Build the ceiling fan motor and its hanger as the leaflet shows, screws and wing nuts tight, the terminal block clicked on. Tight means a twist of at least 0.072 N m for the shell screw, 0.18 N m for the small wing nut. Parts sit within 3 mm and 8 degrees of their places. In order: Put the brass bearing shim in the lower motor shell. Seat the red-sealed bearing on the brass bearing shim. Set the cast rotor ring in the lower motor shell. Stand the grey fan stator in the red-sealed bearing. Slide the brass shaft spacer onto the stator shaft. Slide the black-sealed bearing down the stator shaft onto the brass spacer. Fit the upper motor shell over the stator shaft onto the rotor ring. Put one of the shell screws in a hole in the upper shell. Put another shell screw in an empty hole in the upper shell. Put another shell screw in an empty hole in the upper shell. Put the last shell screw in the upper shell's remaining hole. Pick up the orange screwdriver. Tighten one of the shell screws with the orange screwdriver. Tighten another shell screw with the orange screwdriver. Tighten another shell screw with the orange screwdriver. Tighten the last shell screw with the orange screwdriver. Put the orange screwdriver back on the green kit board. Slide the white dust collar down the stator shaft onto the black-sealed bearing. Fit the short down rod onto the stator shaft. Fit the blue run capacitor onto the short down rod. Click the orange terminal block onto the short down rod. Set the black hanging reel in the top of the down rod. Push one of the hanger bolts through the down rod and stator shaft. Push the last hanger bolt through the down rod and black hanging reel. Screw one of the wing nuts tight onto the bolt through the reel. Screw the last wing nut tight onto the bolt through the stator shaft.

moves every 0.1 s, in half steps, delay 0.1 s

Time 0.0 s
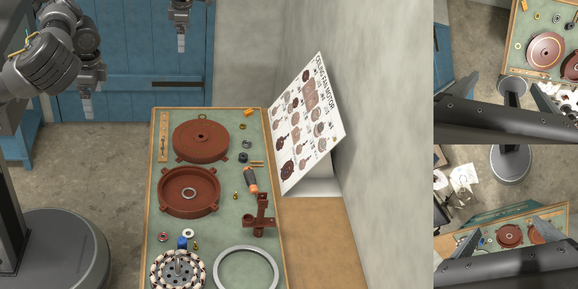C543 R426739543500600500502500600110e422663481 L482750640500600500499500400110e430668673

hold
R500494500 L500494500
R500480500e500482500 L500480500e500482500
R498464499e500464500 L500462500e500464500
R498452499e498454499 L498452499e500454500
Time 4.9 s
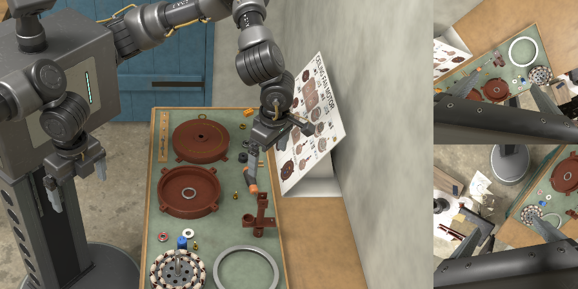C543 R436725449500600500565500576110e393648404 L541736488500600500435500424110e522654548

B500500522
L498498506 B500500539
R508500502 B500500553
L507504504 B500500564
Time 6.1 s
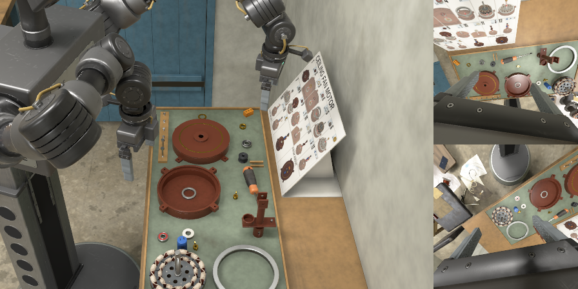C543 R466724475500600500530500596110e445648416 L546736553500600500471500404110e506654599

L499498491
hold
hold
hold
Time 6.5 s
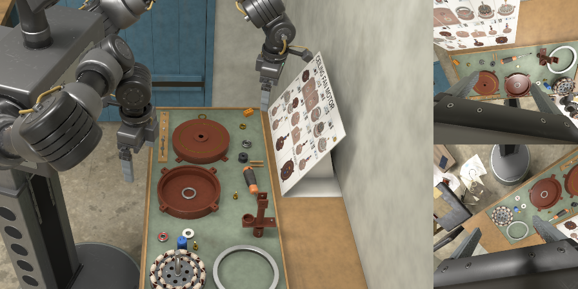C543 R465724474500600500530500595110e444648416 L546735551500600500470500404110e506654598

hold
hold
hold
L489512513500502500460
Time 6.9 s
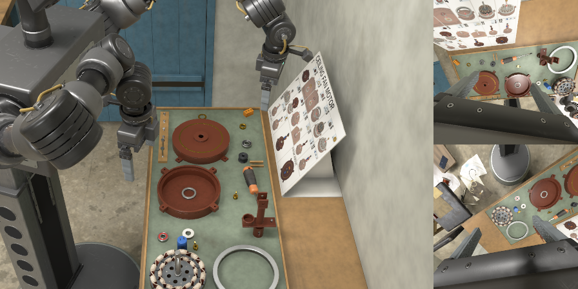C543 R465724474500600500530500595110e444648416 L546735552500600500471500404110e506654599

L478526535500506500460
L463544562500510500460
L450558583500512500460
L442566595500514500466
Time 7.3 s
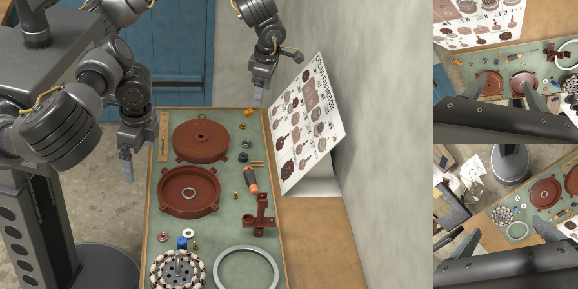C543 R465724474500600500530500595110e444649416 L539744563500600500464500407063e506658613

L440566596500514500500e481532603
L440566594499514502500e474532599
L440566594499514502500
L440566594500516500500e469562601
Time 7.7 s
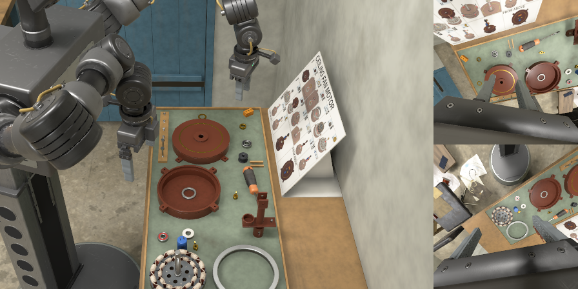C543 R465725474500600500530500595110e444649416 L526759584500600500455500411043e501666635

L440568594500516500500e466574600
L440570594502514501500
L442572595502514501500
L444576589500514500500
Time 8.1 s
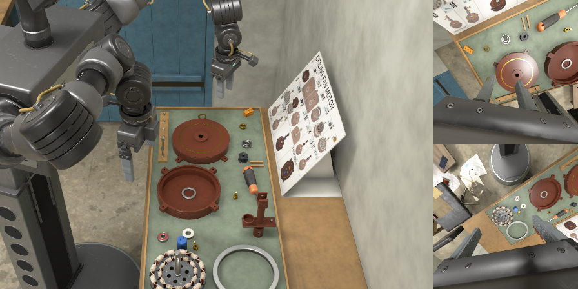C543 R465724474500600500530500595110e444648416 L514774604500600500445500416043e492681655

L445580587500514500500e434584580
L449586580500514500500e430590572
L453594575502514501500e434584561
Re500500500 L461598561502514501500e450570538
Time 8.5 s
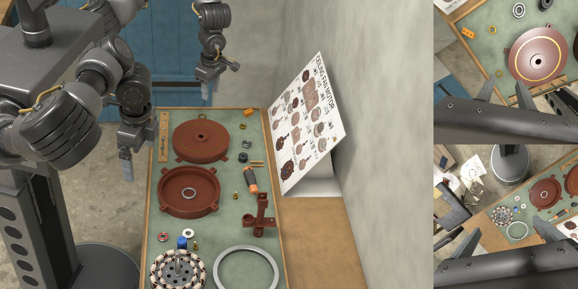C543 R465724474500600500530500595110e444649416 L503792621500600500436500423043e478699670

Re501498503 L474594542500512500500e468552521
L486570523e485532508
L496544507501502498500e498520499
L500518500
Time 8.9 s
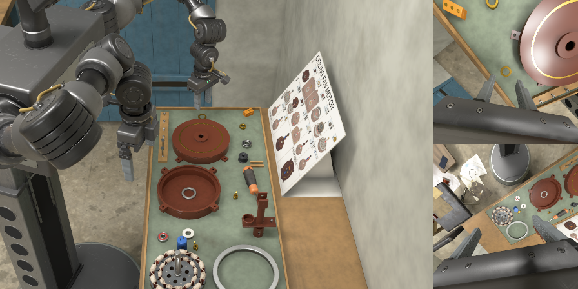C543 R465724474500600500530500595110e444648416 L499808627500600500432500427043e474707673

hold
L500498500500500500500
L498500499
hold
hold
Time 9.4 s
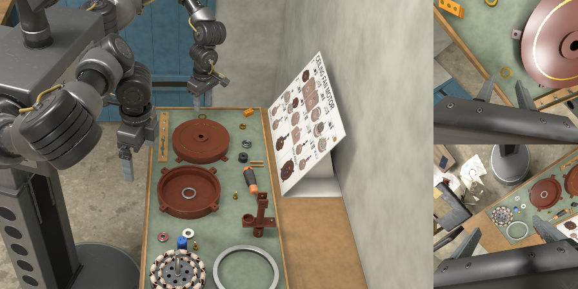C543 R465724474500600500530500595110e444648416 L499809627500600500432500427043e474708673

L501504498500512500500
L501510498500524500500
L498524499500532500500
L498536499500534500500
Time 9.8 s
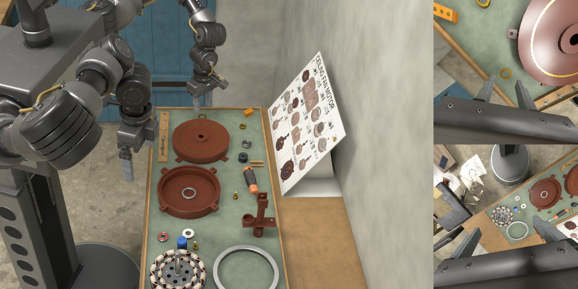C543 R465724474500600500530500595110e444648416 L499811627500600500422500438043e476709672

L500542500500524500500
L500540500500510500500
L500528500
L499514497
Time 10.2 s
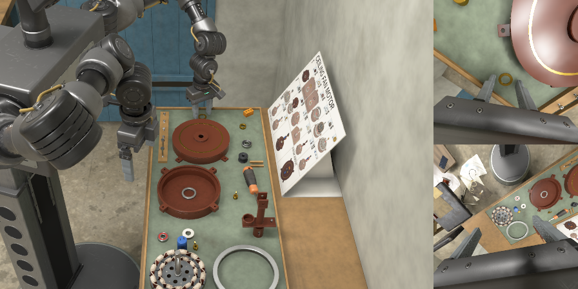C543 R465724474500600500530500595110e444648416 L499819627500600500416500446043e479711670

hold
hold
hold
hold
L500500500500502500497
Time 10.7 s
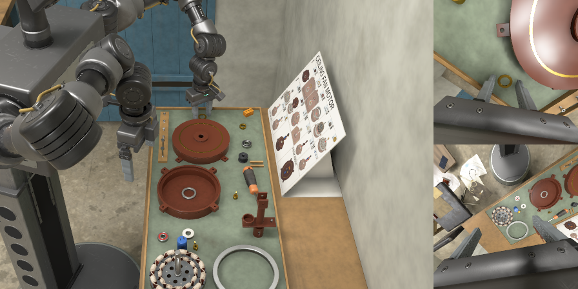C543 R465724474500600500530500595110e444648416 L499820627500600500416500446043e479712670

hold
hold
L499500502500500500497
hold
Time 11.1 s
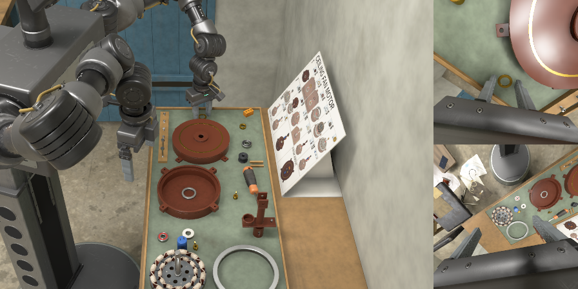C543 R465724474500600500530500595110e444648416 L499820627500600500415500447037e479712670

L500500500500498500497
hold
L500500500500500500497
hold
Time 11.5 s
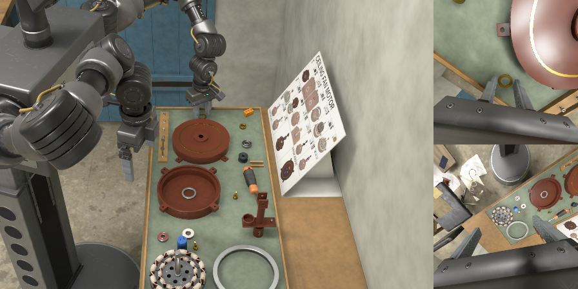C543 R465724474500600500530500595110e444648416 L499820627500600500415500447031e478712670

L500500500500500500497
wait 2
L500498500
L500492500
L499478497500502500500
L500462494
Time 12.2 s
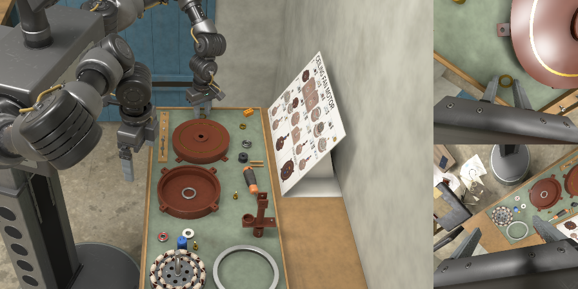C543 R465724474500600500530500595110e444648416 L499819627500600500415500447031e478711671

L499446477500506500500
L496430453500510500500
L494426427500514500500
L491434403500518500500
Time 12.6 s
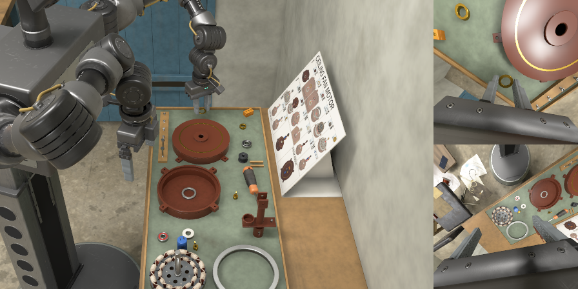C543 R465724474500600500530500595110e444648416 L498806620500600500413500451031e481707669

L491448386500518500500
L489460377501518503500
L489470372499520502500e611470370
L489478370500520500500e604464353
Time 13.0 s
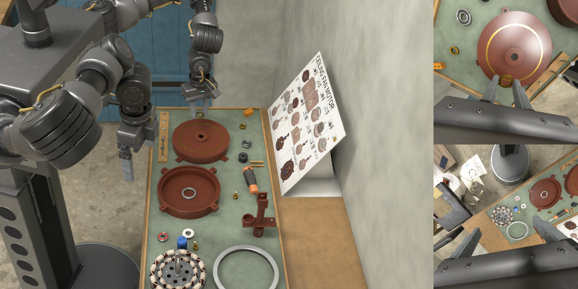C543 R465724474500600500530500595110e444648416 L496796596500600500407500464031e502703648

L488484374500518500500e586472351
L485490371499518502500
L487498372499518502500
L489508372500518500500
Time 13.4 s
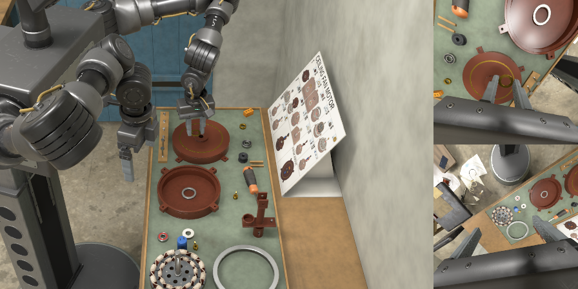C543 R465724474500600500530500595110e444648416 L494793569500600500403500477031e517699615

L490520375498518499500
L489534379498518499500e513528370
Re503500499 L489550398497518501500e501540391
L493562424498516499500
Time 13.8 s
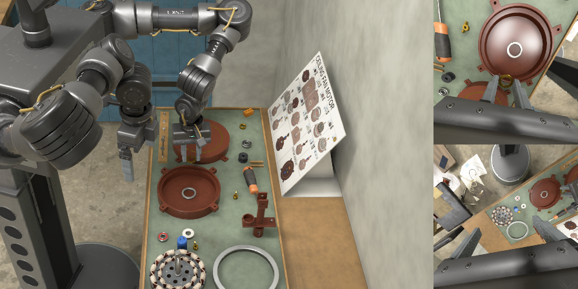C543 R465724474500600500530500595110e445648416 L491798543500600500401500490031e520705587

L498558455498510499500
L500542481
L501524496500502500500
hold
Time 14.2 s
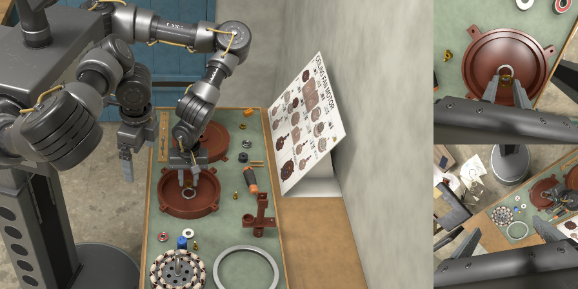C543 R465724474500600500530500595110e445648416 L491809534500600500400500496031e519713580

hold
hold
hold
hold
